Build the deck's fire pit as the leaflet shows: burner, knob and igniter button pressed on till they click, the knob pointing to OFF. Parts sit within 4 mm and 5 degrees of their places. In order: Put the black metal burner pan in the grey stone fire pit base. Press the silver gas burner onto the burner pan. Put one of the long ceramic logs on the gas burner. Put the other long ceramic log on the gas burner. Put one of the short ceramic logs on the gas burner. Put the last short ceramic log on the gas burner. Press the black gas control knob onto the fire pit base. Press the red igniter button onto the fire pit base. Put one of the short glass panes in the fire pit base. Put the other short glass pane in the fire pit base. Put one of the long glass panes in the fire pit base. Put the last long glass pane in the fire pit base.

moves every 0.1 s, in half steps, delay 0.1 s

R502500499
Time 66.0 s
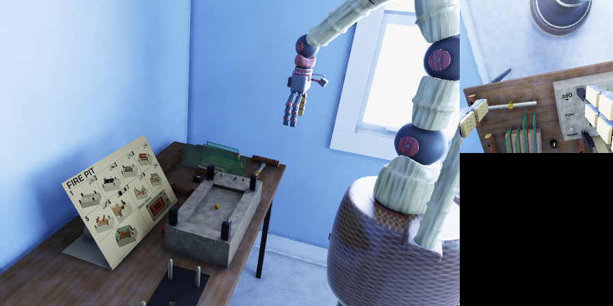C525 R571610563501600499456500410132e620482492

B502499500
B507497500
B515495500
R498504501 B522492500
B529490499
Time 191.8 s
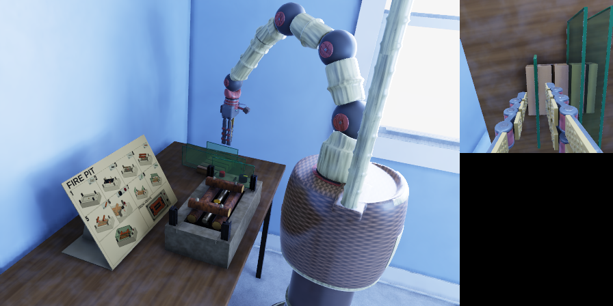C525 R507665631500600500458500409027e553522570

R488550504
R502546499
R503534498
R500516497
hold
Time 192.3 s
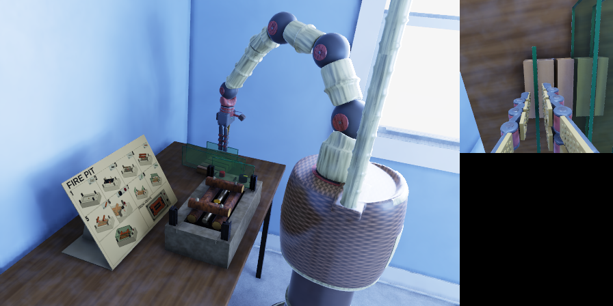C525 R506674631500600500458500409017e550528573

R500500497
R502500499500500500483
hold
hold
hold
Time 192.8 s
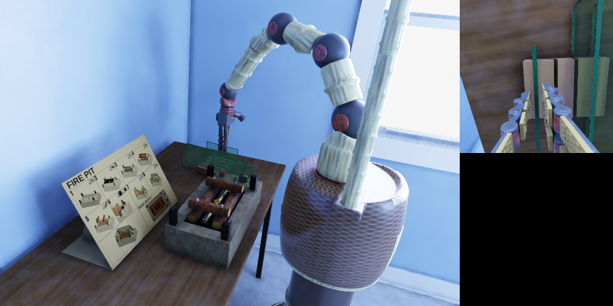C525 R506674631500600500458500409017e550528573

hold
hold
hold
hold
hold
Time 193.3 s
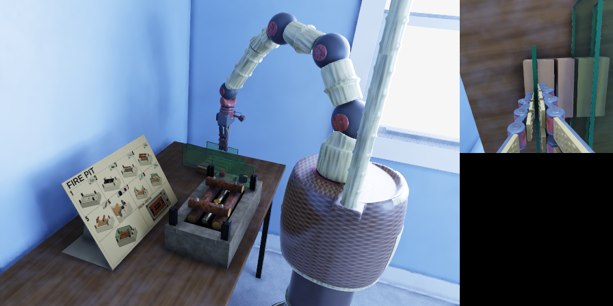C525 R506674631500600500458500409004e550528573

hold
hold
hold
R502478496
R502452496
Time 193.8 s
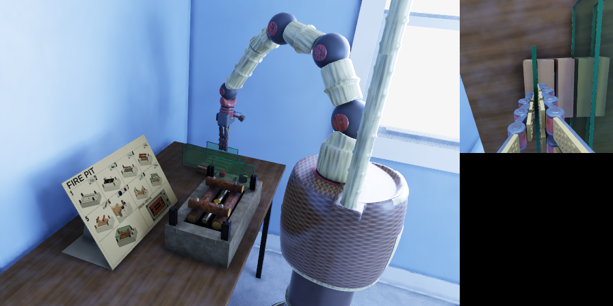C525 R506673631500600499458500409004e551528573

R499422496
R501406492
R500394483
R499390473
R496394458500498500500
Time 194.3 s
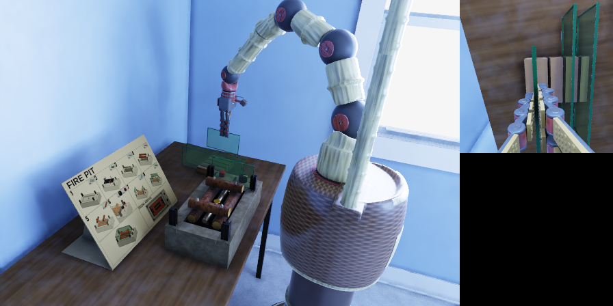C525 R506646628500600500458500409004e556513564

R496400445
R494410429
R493418418499498498500
R492432406499496498500
R491444399
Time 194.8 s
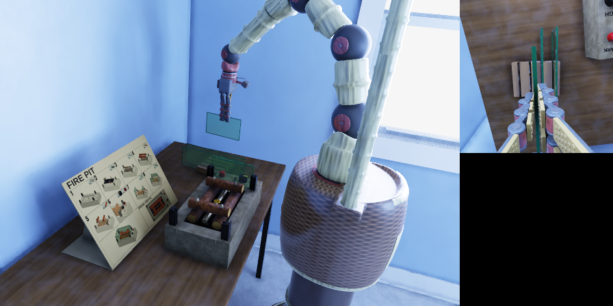C525 R504627611500600501460501408004e563497546

R491458392498498501500
R490468387498498501500
R490478384497498500500
R492484383497498500500
R490492384497496500500
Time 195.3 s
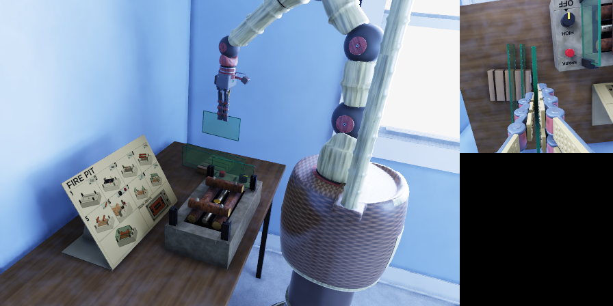C525 R502619583500600501462501408004e570489529

R490496384
R489498383
R490500384498498501500
R492502383
R493502385497496500500
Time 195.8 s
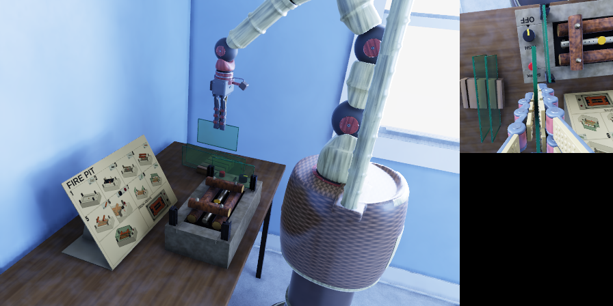C525 R500618554500600501464501407004e575485516

R490502384
R490502384
R492502386497498500500
R491500386
R491500386497498502500
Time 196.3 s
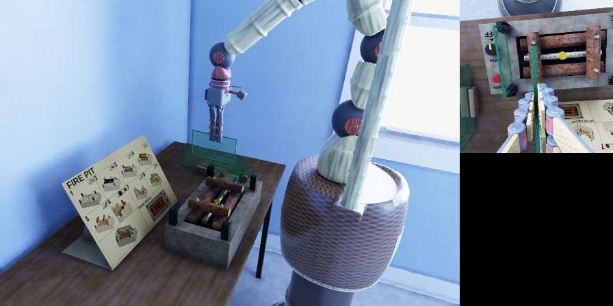C525 R497618524501600501466501406004e578484508

R492502386497496502500
R491500386
R490500384497498500500
R490500384497498500500
R490502384
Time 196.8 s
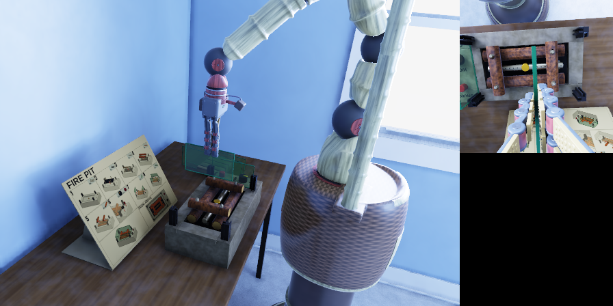C525 R495618495501600501468501405004e577484501

R491508386497498500500
R492518390
R493542405
R494562426497498502500
R497566457
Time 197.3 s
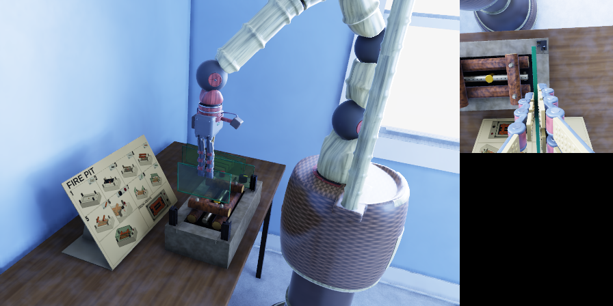C525 R493625470501600501469501405004e568487492

R500554483
R502530499
hold
R503500500500500500500
R504500499
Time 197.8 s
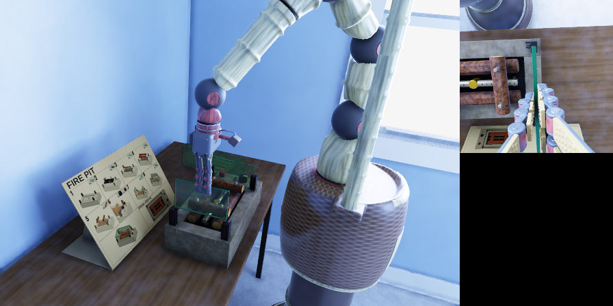C525 R492633468500600500469500405004e564490490

R503502500501500502500
R504504502505500506500
R504508502506502511500
R506510501504500509500
R503512500
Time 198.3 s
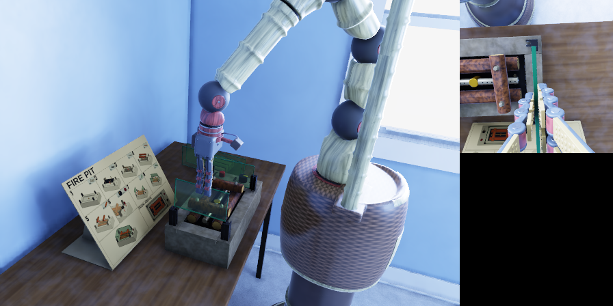C525 R493634468495600503469501405004e565490490

R500510500
R501512502
R506508501
R510504500
R507502500499500498500
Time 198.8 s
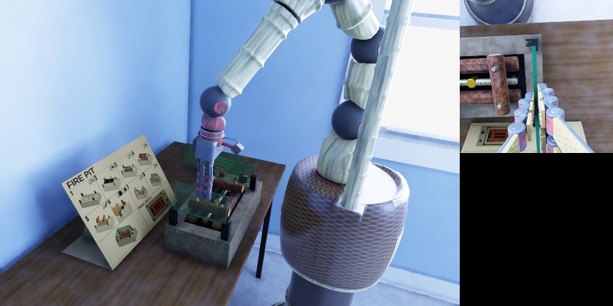C525 R493637467495600503469501405004e564491489

R501506502498500494500
R497510502497500490500
R497514502497500490500
R500510503
hold
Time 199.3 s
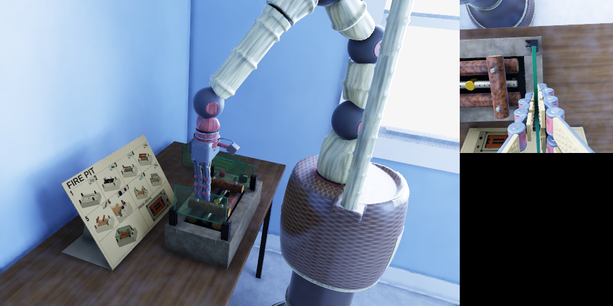C525 R492639468501600501469502405004e560493489

hold
hold
R501516502
R501534502
R501546502
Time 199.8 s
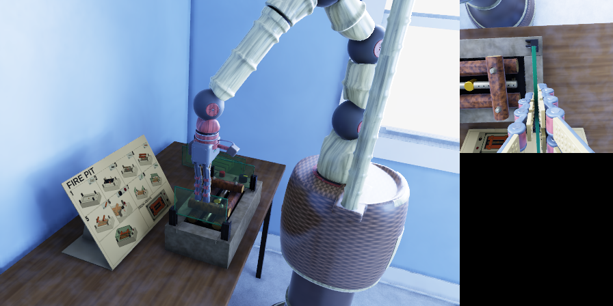C525 R492642468501600501469502405004e558494488

R501544502
R503534500
R504526502
R503518500
R503512500
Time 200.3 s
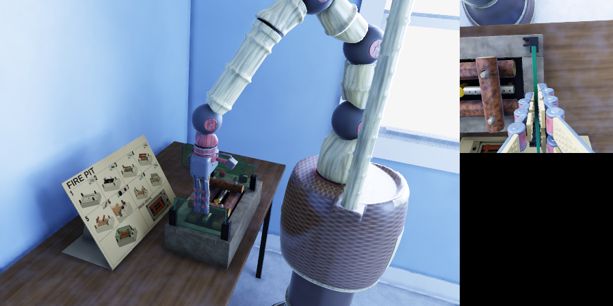C525 R492651468501600501469502405004e552498487

hold
hold
R503506500500500500512
hold
hold
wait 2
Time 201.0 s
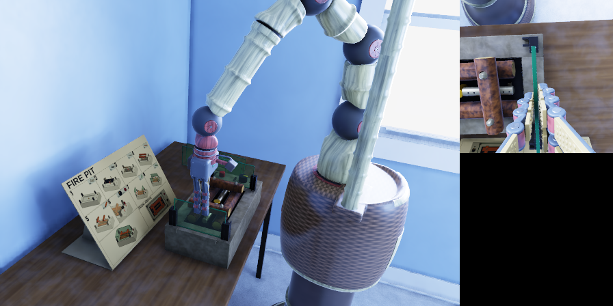C525 R492651468501600502469502405014e552499486

hold
hold
hold
hold
hold
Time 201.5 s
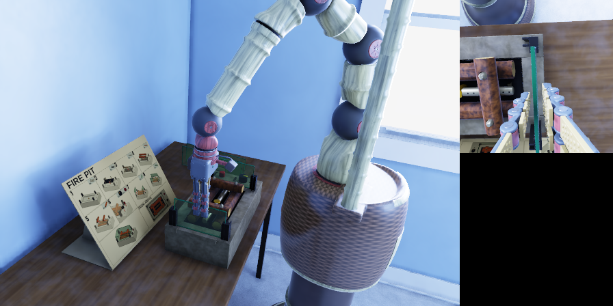C525 R492651468501600501469502405018e552498486

hold
R504500505
hold
hold
hold
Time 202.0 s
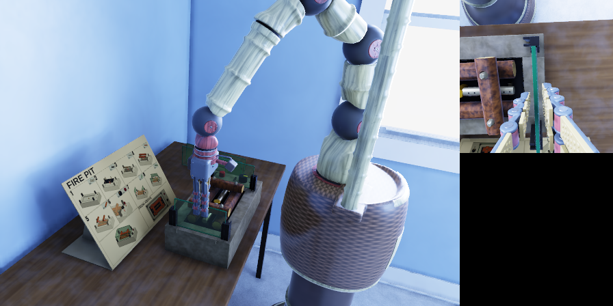C525 R492651468501600501469502405018e552498487

hold
hold
hold
hold
hold
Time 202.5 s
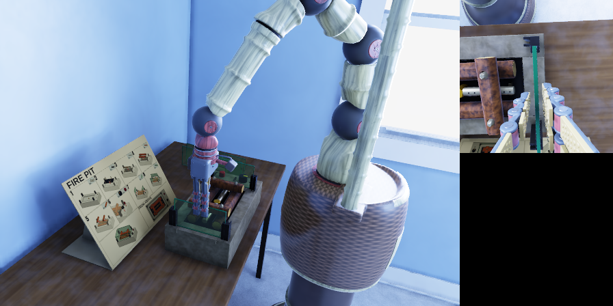C525 R492651468501600501469502405018e552498487

R503478500
R504452505
R506428521
R513426543
R517448575499502498500
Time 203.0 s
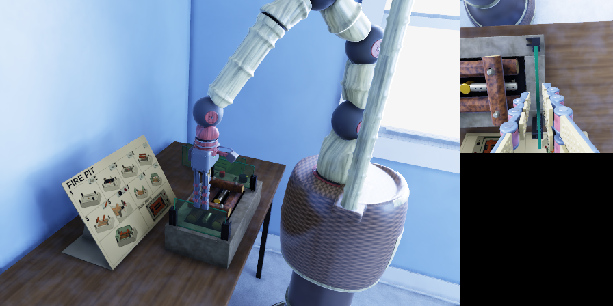C525 R492641471501600501469501405018e561492491

R523478603
R525500616500504500500
R524506617501504502503
R525508616503504500500
R527508618
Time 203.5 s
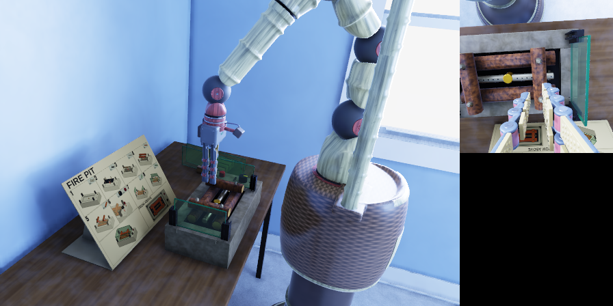C525 R497636497500600500467500406018e567489502

R527508618502504499500
R527508618502504499503
R525508619503504500500
R525508619
R525506619503504500500
